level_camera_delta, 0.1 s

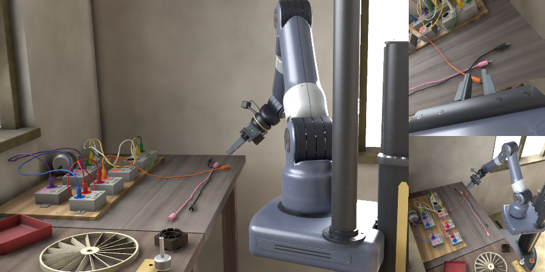R 72 397 1674, -74 66 10, 24 13 96, 24. Base. Camera 458, -1 20 98, 100 4 0

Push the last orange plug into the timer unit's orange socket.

R496498497498518498500 B500500500
